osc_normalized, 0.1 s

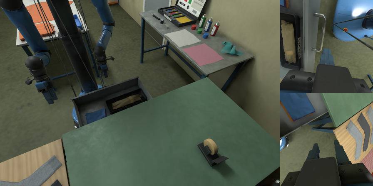R 442 -211 305, 50 0 -87, 84 -26 48, 44. L 211 155 147, 15 0 -99, -99 0 -15, 0. Base. Camera 1111 28 1007, -56 28 -78, 43 90 2

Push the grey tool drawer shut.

[0.000, 0.000, 0.000, 0.000, 0.000, 0.000, 0.07, 0.000, -0.002, -0.058, 0.000, 0.007, 0.000, 0.99, 0.000, 0.000, 0.000]
